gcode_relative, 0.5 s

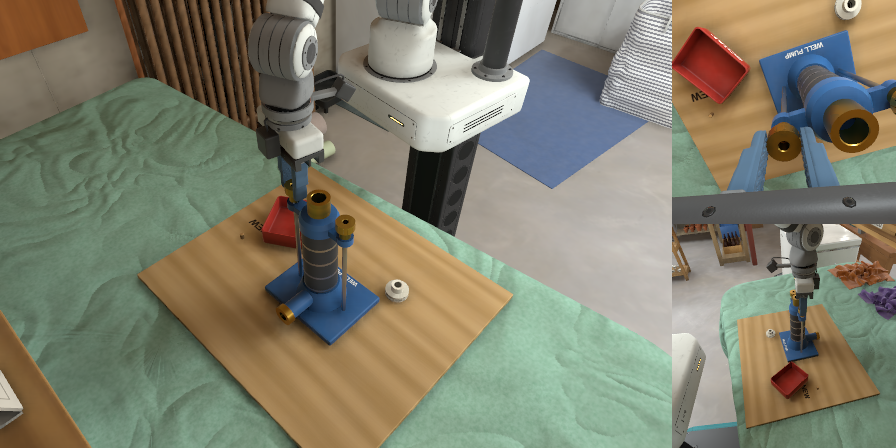R 508 234 1036, 0 0 -100, 8 100 0, 28. Camera 814 734 1538, -43 -56 -71, -79 61 0

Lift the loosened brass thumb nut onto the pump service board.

G91 G1 X0.0 Y-0.9 Z0.1 A0.0 B-0.1 C-24.5 S42.9
